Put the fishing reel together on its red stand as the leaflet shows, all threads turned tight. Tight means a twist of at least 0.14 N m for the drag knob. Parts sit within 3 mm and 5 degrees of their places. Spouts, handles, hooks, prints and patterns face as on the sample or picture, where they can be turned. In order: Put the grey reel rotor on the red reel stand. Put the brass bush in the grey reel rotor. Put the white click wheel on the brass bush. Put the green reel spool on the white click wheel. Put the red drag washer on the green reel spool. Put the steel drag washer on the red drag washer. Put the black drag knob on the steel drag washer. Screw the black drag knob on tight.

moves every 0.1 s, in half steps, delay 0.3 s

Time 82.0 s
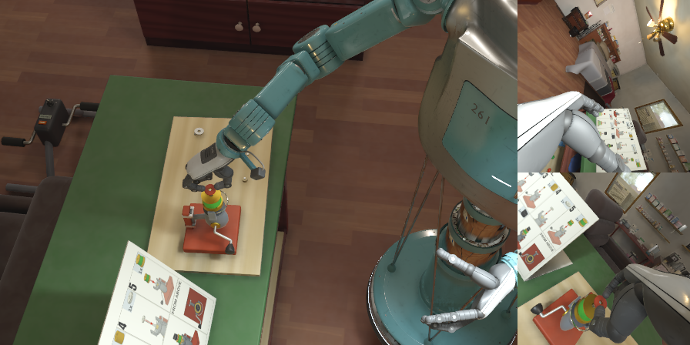C556 R456788433500600500401500489009t518529607i518562609m506545563e516754498 L562763366403483518523463590096t515512623i521394624m504394625e676770417

hold
hold
hold
hold
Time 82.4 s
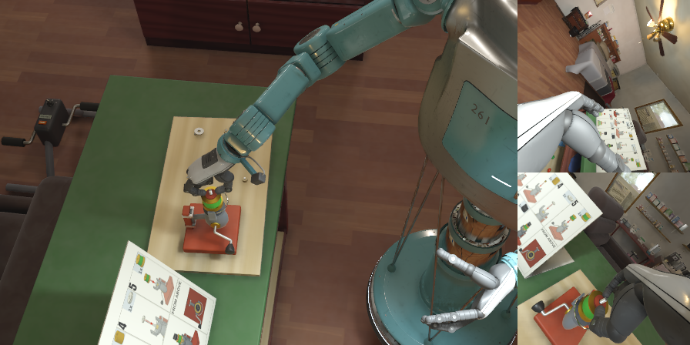C556 R456791433500600500401500489009t518529607i518562609m506545563e516755499 L563763366403483518523463590096t515512623i521394624m504394625e676771417

Rt500502499i501494497
Rt500501499i501497499
Rt500499500i500501500
hold
Rt500498500i500503500
Rt500497500
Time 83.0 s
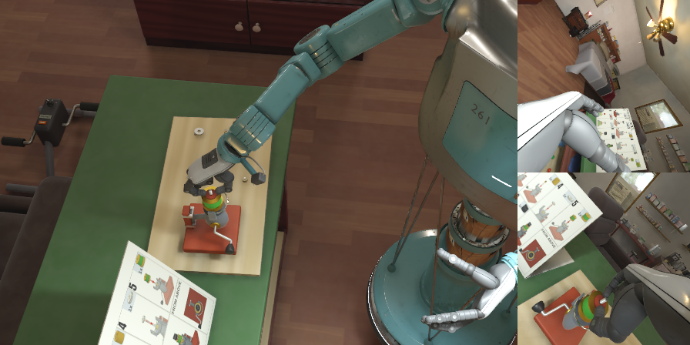C556 R456791433500600500401500489010t518529607i518562608m506545563e516755499 L563763366403483518523463590096t515512623i521394624m504394625e676771417

Rt499495500i499505500m500500501
Rt499495500i499507499m500499505
Rm500498507
Rm500498508
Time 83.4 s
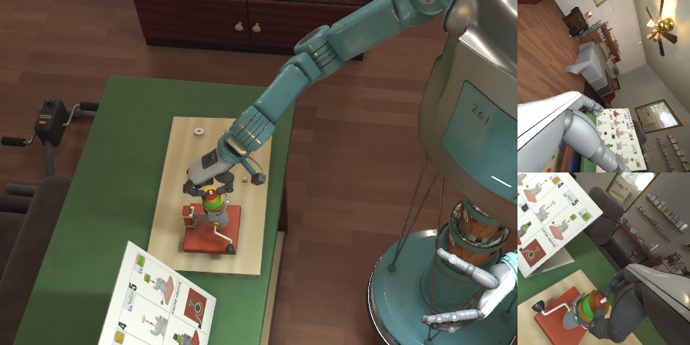C556 R456792433500600500401500489015t517526607i518566608m506545563e517755499 L562763366403483518523463590096t515512623i521394624m504394625e676771417

Rt500500499i500501500m500500506
Rm500501505
R498496499
R497484501
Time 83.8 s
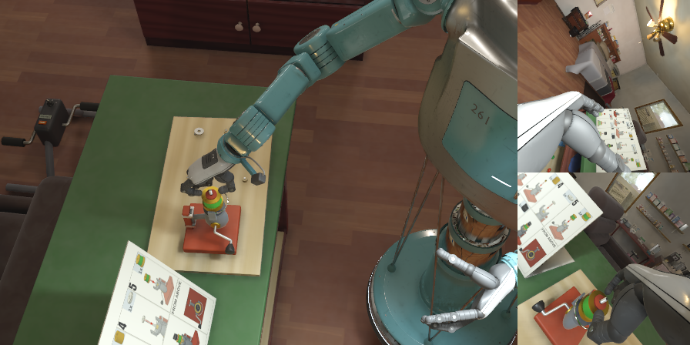C556 R456792433500600500401500489020t517522607i517571607m506543571e517755499 L562763366403483518523463590096t515512623i521394624m504394625e676771417

R497470505500502500500
R492480534500510500500
R485506571500522500500
R481532593500528500500
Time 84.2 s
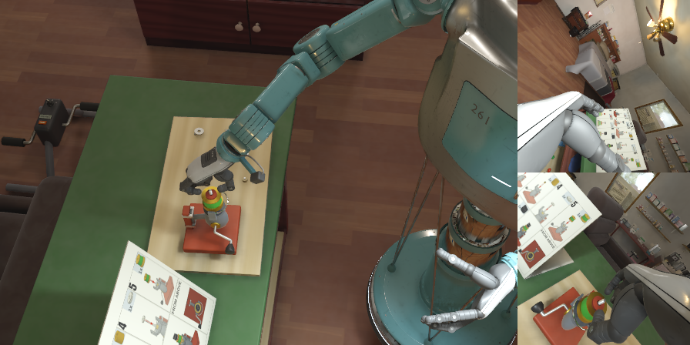C556 R455789433500600500401500489020t517523606i517571608m506544574e516754499 L562763366403483518523463590096t515512623i521394624m504394625e676771417

R478544598500530500500
R478550598500530500500
R479550597500530500500
R479550597500530500500e516496539
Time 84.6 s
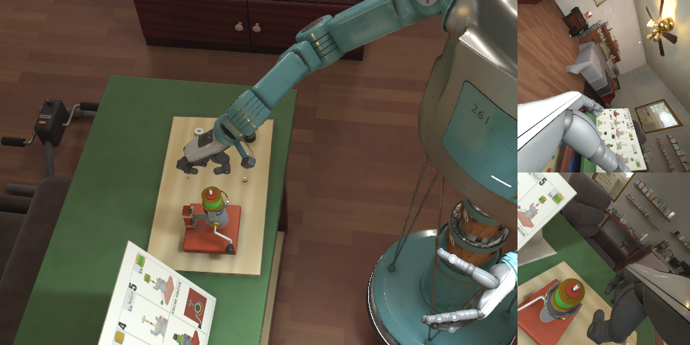C556 R451793451500600500400500507020t517523606i517571608m506544574e519754508 L562763366403483518523463590096t515512623i521394624m504394625e676771417

R479550597500528500500
R479550597502528501500
R479550597502530501500
R479550597500530500500
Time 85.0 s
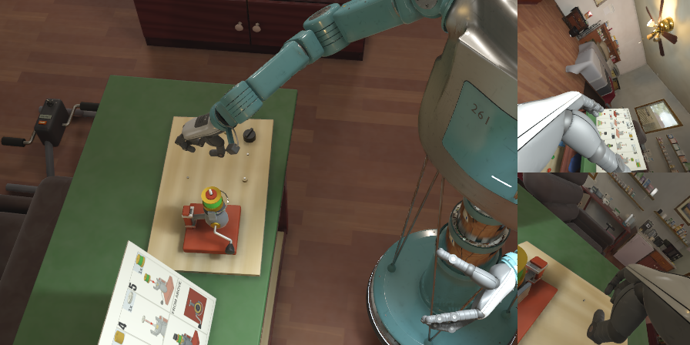C556 R447804471500600499404500529020t517523606i517571608m506544574e523754517 L562763366403483518523463590096t515512623i521394624m504394625e676770417

R479550597500528500500
R481546589502526501500
R484540577502524501500
R487530558500518500500
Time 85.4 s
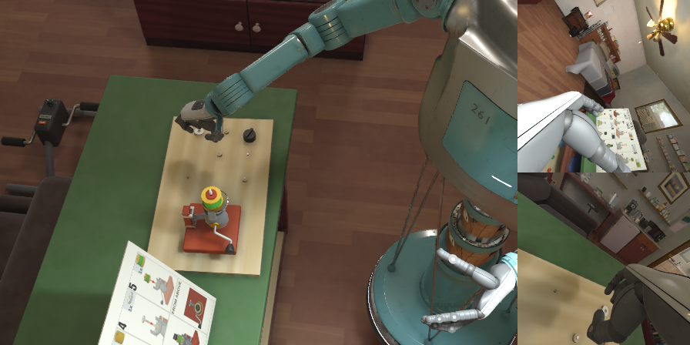C556 R442815492500600499412500548020t517523606i517571608m506544574e525754520 L562763366403483518523463590096t515512623i521394624m504394625e676770417

R489520539500512500500
R495510520
R499504506502502501500
hold
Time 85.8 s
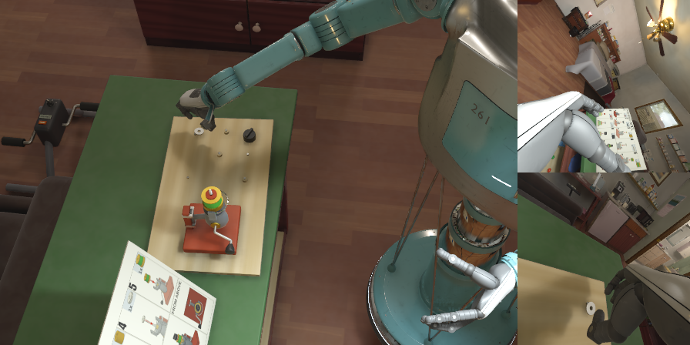C556 R440821505500600499420500560020t517523606i517571608m506544574e525755519 L562763366403483518523463590096t515512623i521394624m504394625e676770417

hold
R502510501493500505500
R504524502487500513500
R504540502485500517500
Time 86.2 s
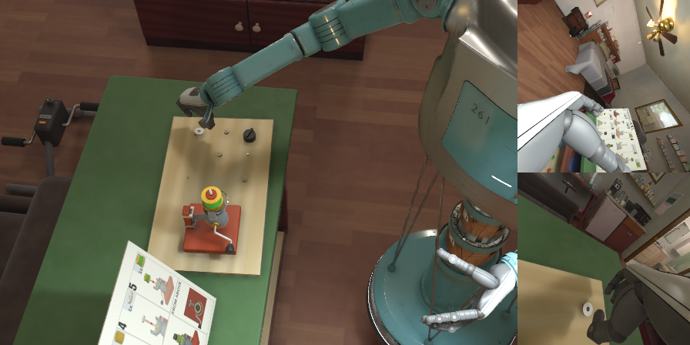C556 R439822506500600500421500561020t517523606i517571608m506544574e525755519 L562763366403483518523463590096t515512623i521394624m504394625e676770417

R502548501485500517500e519516503
R500544500490500511500
R499532497496500504500
R497516496
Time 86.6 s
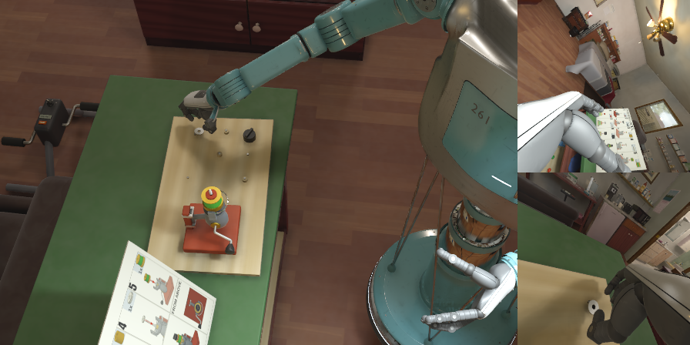C556 R439829506489599490421498561020t517523606i517571608m506544574e529757520 L563763366403483518523463590096t515512623i521394624m504394625e676771417

hold
hold
hold
Rt500505500i500495500
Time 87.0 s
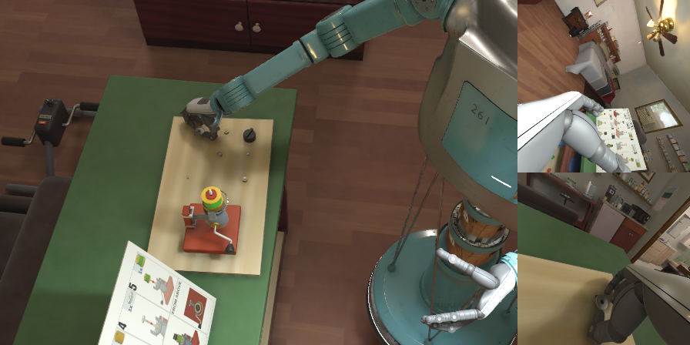C556 R439834505487598488421497561020t517523606i517571608m506544574e529759518 L562763366403483518523463590096t515512623i521394624m504394625e676771417

hold
Ri501495500
Rt501502500i501495500
Ri501495500
Rt500501500i500495500
Rt500503500i500495500
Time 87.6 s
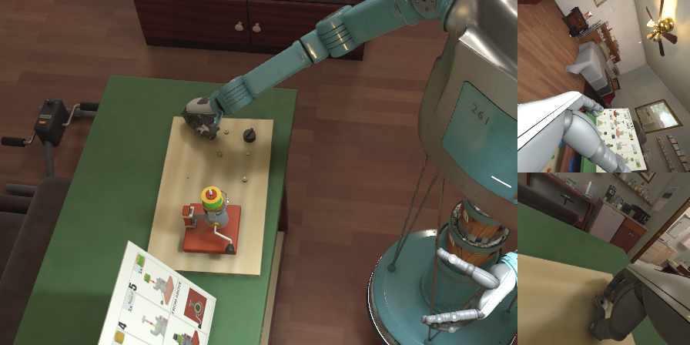C556 R439834505487598488421497561013t517527606i518566608m506544574e529759518 L562763366403483518523463590096t515512623i521394624m504394625e676771417

Rt500501500i500499500
Ri500498499m500500499
Rt500503499i500497498m500500497
Ri501497498
